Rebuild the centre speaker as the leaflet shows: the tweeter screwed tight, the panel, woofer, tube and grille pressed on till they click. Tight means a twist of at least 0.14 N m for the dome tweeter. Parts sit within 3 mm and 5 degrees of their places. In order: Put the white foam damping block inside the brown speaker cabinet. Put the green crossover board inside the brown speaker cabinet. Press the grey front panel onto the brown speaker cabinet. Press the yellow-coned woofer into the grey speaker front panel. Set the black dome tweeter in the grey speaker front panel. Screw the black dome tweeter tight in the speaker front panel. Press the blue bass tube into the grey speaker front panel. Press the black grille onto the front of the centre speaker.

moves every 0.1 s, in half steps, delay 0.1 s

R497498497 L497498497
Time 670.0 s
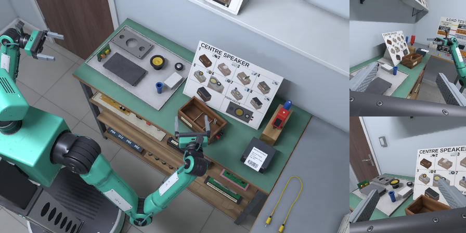C562 R522809415496507600600501504110e468874332 L377795492598506482482502402110e286872473

R497498500
R496496505
R492494514500498500500
R488492524500494503500e512498517
R484488533500492503500e517498527
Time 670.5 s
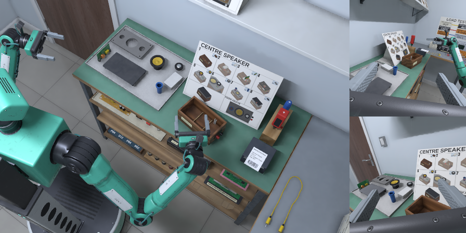C562 R522809416496507600600501504110e469874332 L377794492598507482482502402110e286872473

R480486543500492503500e522498530 L497500500
R473484553500490503500e525496533
R468480559499488504500e530494539
R463474565499486504500e533490545
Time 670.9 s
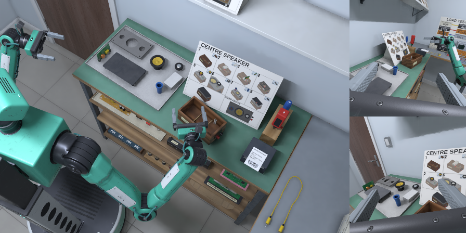C562 R518807425489507599599504511110e473874338 L377795492598507482482502402110e286872473

R457472573499486504500e535486549
R450468575497484503500e537484553
R442466579496484502500e542478557
R436464579495482503500e542474560
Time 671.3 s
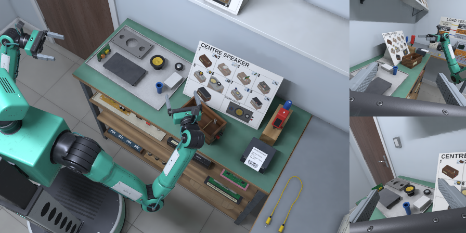C562 R510802441479508597598507521110e480871348 L377795492598507482482502402110e286872473

R430462580493482502500e543468561
R424460578493484499500e545462562
R420462574491486498500e545458562
R415464570490486497500e546452560
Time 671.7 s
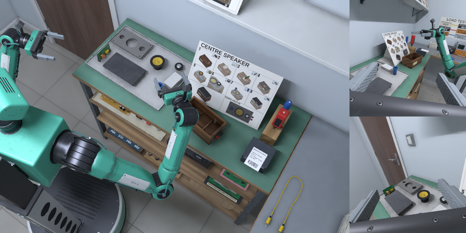C562 R497795458467512593594510532110e490864361 L377795492598507482482502402110e286872473

R413466566488486496500e546444558
R414470562487488494500
R418474554486492492500
R420482548485494490500e540430545
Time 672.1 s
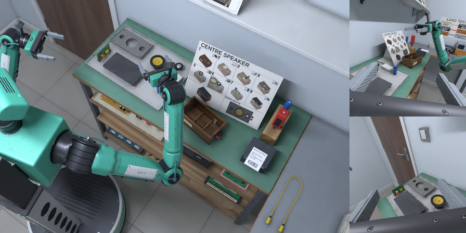C562 R480788473458522588591511540110e499853373 L377795492598507482482502402110e286872474

R425488542483498489500e540422540
R431494537483500489500e536420535
R441500532485502490500e531420528
R450506527483506489500e531420520
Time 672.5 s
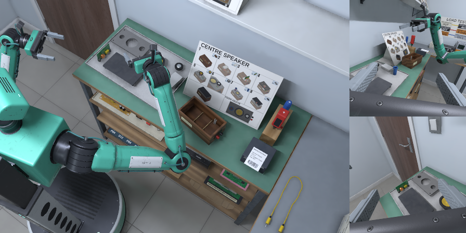C562 R465786483459535584591509541110e507838381 L377795492598506482482502402110e286872473

R462510521484510487500e526422516
R473514517486512489500e523422506
R483518515486514489500e522424498
R494520511488516490500e519428492
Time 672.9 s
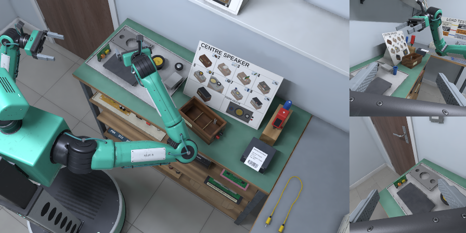C562 R457788489467547582594506534110e513821384 L377795492598506482482502402110e286872473

R505522507489516491500e516432487
R513524503488518493500e513438487
R521522499489520494500e508442486
R527522499492522494500e507444482
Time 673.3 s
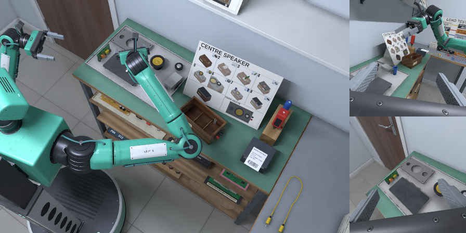C562 R458793491480556580598503522110e517806381 L377795492598506482482502402110e286872473

R532520495492520494500e507446475
R535520492494520495500e507452475
R538518492494520498500e502462476
R536518490496520499500e502468476
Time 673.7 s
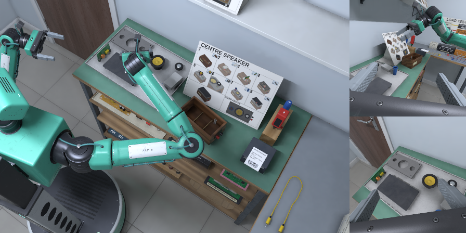C562 R465798490495561579600500507110e518795376 L377795492598506482482502402110e286872473

R537514489497520497500e502466476
R534514486497518497500e502472476
R533510488497516500500e499478482
R530512488499514502500e499486482
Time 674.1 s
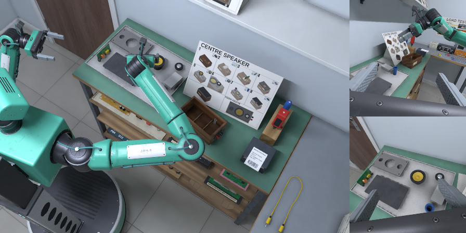C562 R473802488506563577600499493110e518789371 L377795492598506482482502402110e286872473

R527510489500512500500e499488482
R523508488500510500500e497488487
R516504490498510499500e500488490
R512502492500508500500e498490496
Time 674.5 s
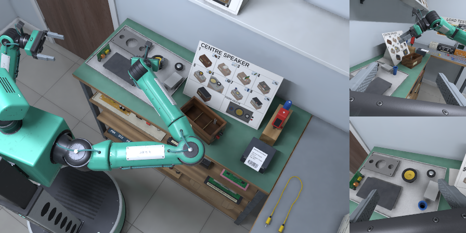C562 R479804486513564576599500484110e518786366 L377795492598506482482502402110e286872473

R507502495
R505502497499502502500
hold
hold
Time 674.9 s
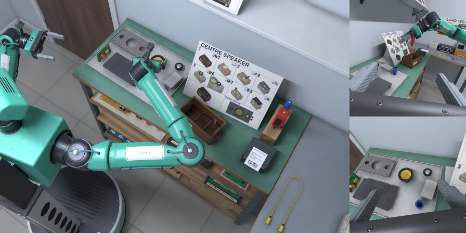C562 R481805485515564575598500480110e518785365 L377795492598506482482502402110e286872473

hold
hold
R497496497
R495494496
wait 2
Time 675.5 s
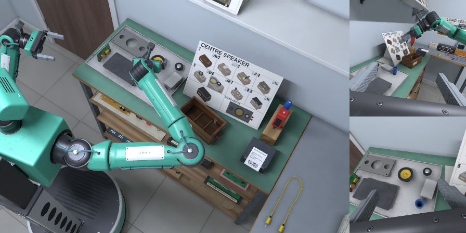C562 R481805485515565575598500480110e518785365 L377795492598506482482502402110e286872473

hold
B500498500
B500491500
B501482499
R503500497 B501472498
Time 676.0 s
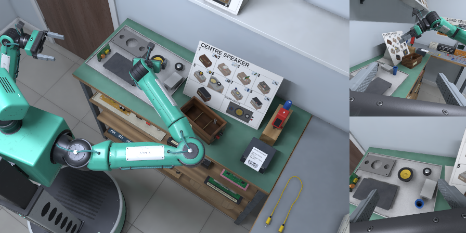C562 R482805485515565575598500480110e519785364 L377795492598506482482502402110e288872473

B502462498
B502453498
B502446498
B502440497
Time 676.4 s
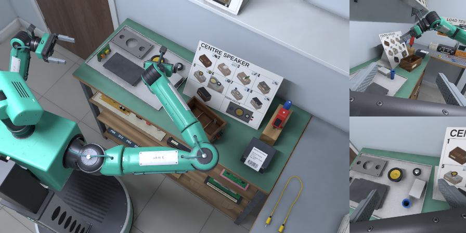C562 R496805479516565575598500479110e533785359 L392795487598506481481502402110e302872468

B503435497
B503431496
B503429496
B503428496
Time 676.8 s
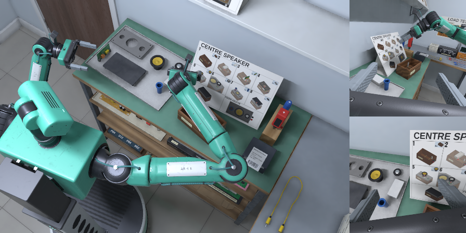C562 R523805469516565575598500478110e558785348 L418795477598506480480502402110e328872460

B503429496
B502430497
B502434497
B502440497
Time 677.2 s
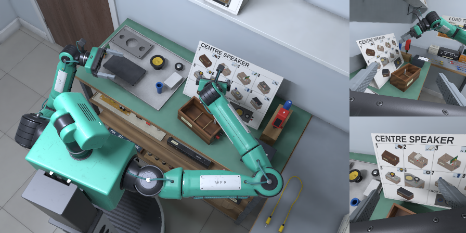C562 R552805457517565574597501477110e586785336 L448795467598507479479502402110e357872450

B502446497
B502453498
B502461498
B502470498
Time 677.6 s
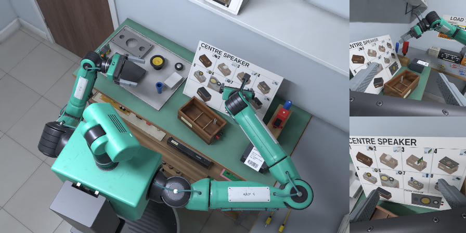C562 R575805448517565574597501477110e607785327 L471795458597507479478502402110e379872442

B501480499
B500490499
R493496499
hold
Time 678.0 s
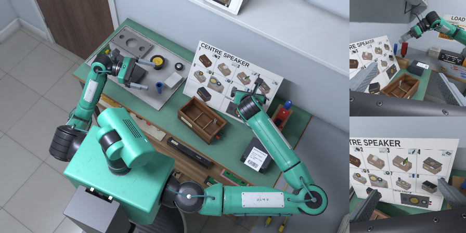C562 R584805444518565574597501476110e616785323 L480795455597507478478502402110e388872439

hold
hold
hold
hold
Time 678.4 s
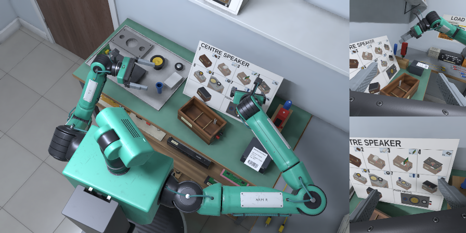C562 R583805444518565574597500476110e616785322 L479795455597506478478502403110e388872439

hold
R521496461
R546496421
R558506400
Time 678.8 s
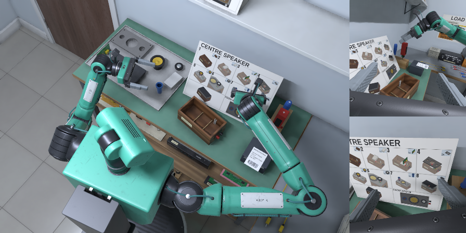C562 R585805441518565574597500476110e616786319 L479795455597506478478502403110e388872439

R555520403
R553540412
R548552418
R542570429
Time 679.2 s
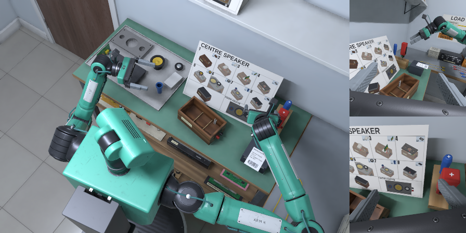C562 R597809421518564575597500476110e611792293 L479794454597507478478502403110e388872439

R533582440
R524596458e469514446
R514596473e481508466
R504564488e493504487
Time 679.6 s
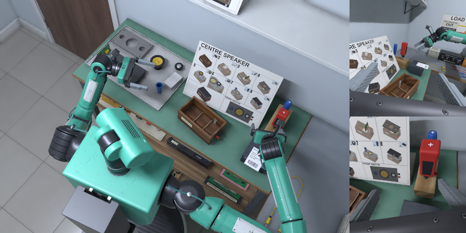C562 R604826408518564574597500476110e602796276 L479794454597506478478502403110e388872440

R498522496
hold
hold
hold
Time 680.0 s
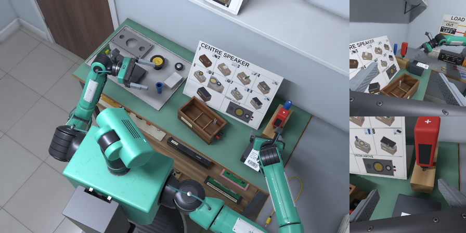C562 R605835407518564574597500476110e601797274 L479795455597507478478502403110e388872440

L501498498
L508500496497502503500
L519500495495504506500
L532502492493506512500e509478528
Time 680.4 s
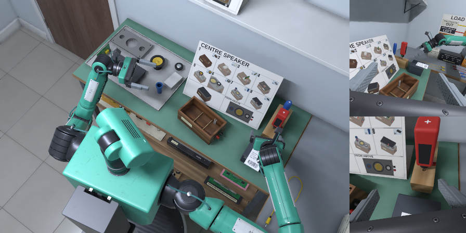C562 R605835407518565574597500476110e601797274 L481795454597508477477501403110e389871440

L542504490490506515500e507468536
L550508489489506520500e509460543
L557514487488506524500e512454548
L565520486487504528500e516444554
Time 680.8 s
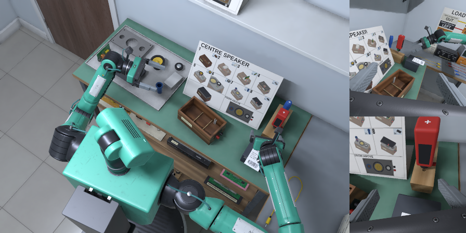C562 R605835407518565574597500476110e601797274 L491796452594518472473491404110e391865447

L567528487488500534500e516436557
L567536490489496540500e518428558
L563546495489492542500e515420558
L559556504490488544500e512414556
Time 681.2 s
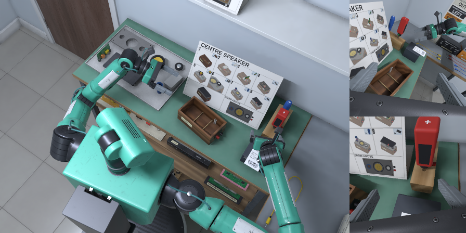C562 R605835407518565574597500476110e601796274 L506803450587539469477476406110e395852459

L550564515494482546500e510408552
L538568526495476547500e508402548
L526572541499470546500e504400542
L512572556503466544500e502400535
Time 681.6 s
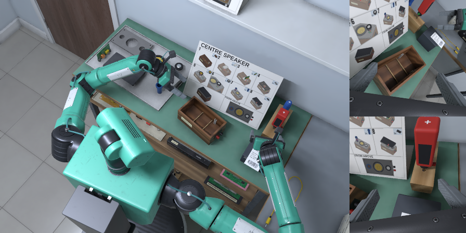C562 R605835407518565574597500476110e601796274 L517817453574564478500467405110e397834469

L499568568506462541500e500402528
L484560580508458538500e497404523
L474552587509456533500e496408517
L466542590510458529500e496414512
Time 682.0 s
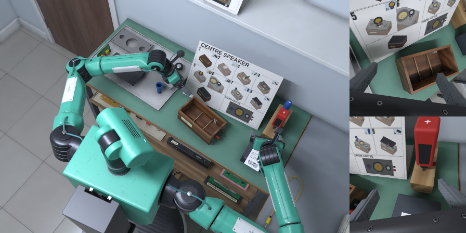C562 R605835407518565574597500476110e601796274 L517831469556583499535476409110e397814476

L457532591513460526500e497422507
L454522586514462521500e492434504
L454514579513466516500e493442502
Re502500501 L459506567511472512500e493450499
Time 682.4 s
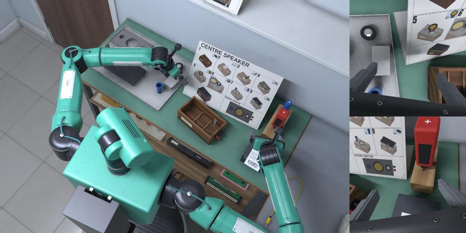C562 R605835407518565574597500476110e601797274 L509838487538590520562491422110e395798477

L463504555508478509500e496464499
L473500537508484506500e498474499
L482498522505490504500e498482499
L491498508
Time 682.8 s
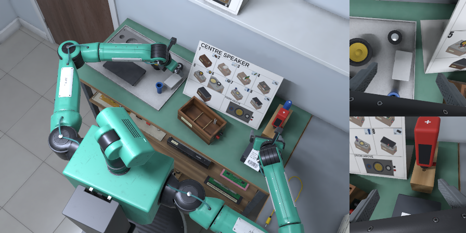C562 R605835407518565574597500476110e601797274 L503839498529591530573499432110e394789477

hold
hold
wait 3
L497498497
L495498496
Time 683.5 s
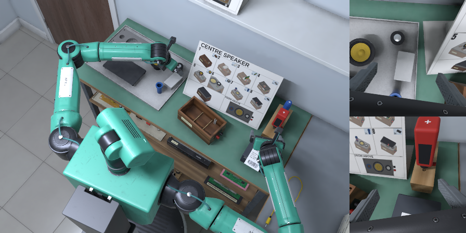C562 R605835407518565574597500476110e601797274 L503839498528591531574500432110e394788477

hold
hold
hold
L498522499503500500470
L497546500
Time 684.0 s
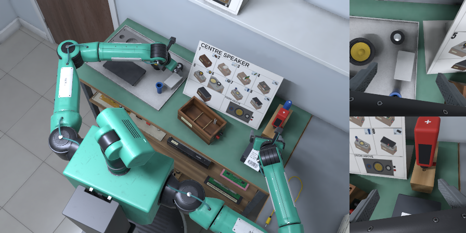C562 R605835407518565574597500476110e601797274 L502839498528591531574500432110e393788477

L496560499
L496552499
L497534497
hold
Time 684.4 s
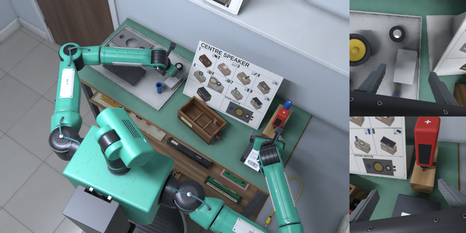C562 R605835407518565574597500476110e601797274 L502850498528591532574500432080e393793477

hold
hold
L501528506
L501556511
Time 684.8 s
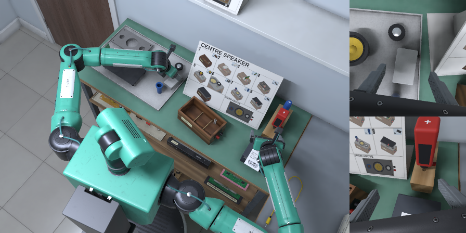C562 R605835407518565574597500476110e601797274 L502851498529590532574500432080e393794477

L503570513500498500500
L504560511
L503548505e516520500
L500536503
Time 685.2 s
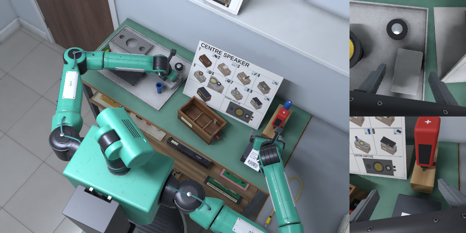C562 R605835407518565574597500476110e601797274 L503864501528591532574500433080e396801477

R497498497 L499518502
hold
L498498499
hold
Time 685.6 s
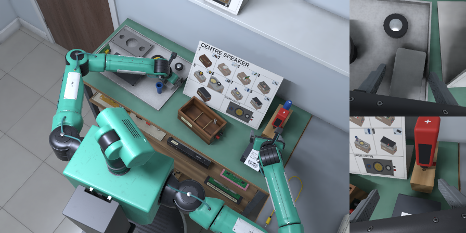C562 R605835407518565574597500476110e601797274 L504869501528590532574500433080e397803477

L498498499500500500494
hold
L497498500500500500494
hold
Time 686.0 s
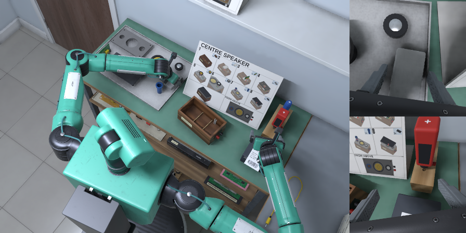C562 R605835407518565574597500476110e601797274 L504869501528591532574500433068e397803477

L497498497500500500494
hold
L498498499500500500494
hold
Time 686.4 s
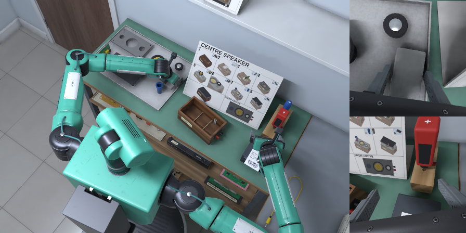C562 R605835407518565574597500476110e601797274 L504869501528591532574501433056e397803477

L498498499501500498494
hold
hold
hold
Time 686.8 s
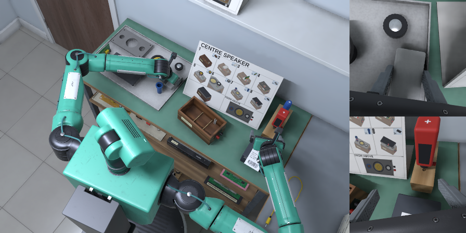C562 R605835407518565574597500476110e601797274 L504869501528590532574501433054e397803477

L496474499500500500494
L497448497
L493418492
L489400486
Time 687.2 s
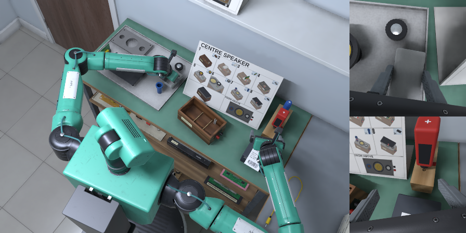C562 R605835407518565574597500476110e601797274 L504862501528590532574501433054e396801477

L488390477498502499500e486444499
L492392468
L500398456499502502500
L507406444
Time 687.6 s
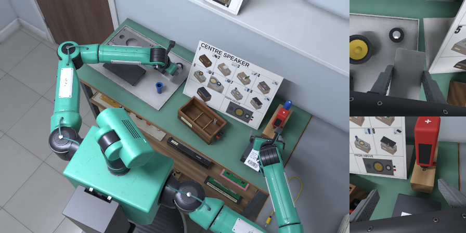C562 R605835407518565574597500476110e601798274 L502840496529590532574500432054e393790477

L518422427500502500500
L526442413
L537466404
L545488403e565478499
